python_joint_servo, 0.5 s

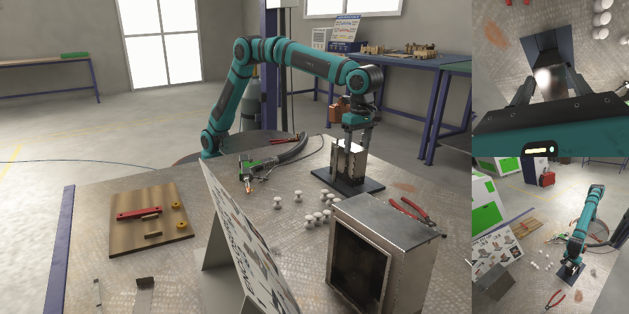R joints -21 29 72 0 79 -166, 881 319 145, 0 0 -100, 12 -99 0, 67. Camera 1716 -324 562, -88 24 -40, 28 96 -5
arm.servo_j([-0.370, 0.512, 1.254, 0.001, 1.375, -2.893])
arm.gripper.move(0.067)

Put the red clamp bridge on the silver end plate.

arm.servo_j([-0.361, 0.496, 1.199, 0.002, 1.439, -2.885])
